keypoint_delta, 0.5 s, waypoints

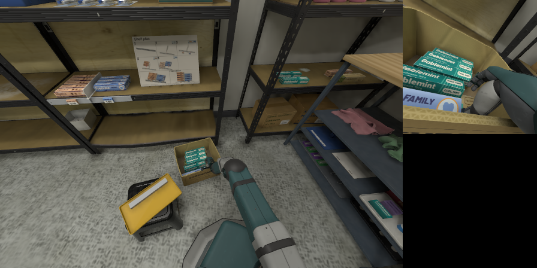R 46 1016 545, -23 97 6, 6 -5 100, 57, tips 12 11 124, 22 83 125, 4 83 125. Base. Head 35 49. Camera 1129, 0 75 66, 100 0 0

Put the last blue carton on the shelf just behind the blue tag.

R477495511501500495497499504t507498501i500500500m500500500 B500500500 E500500
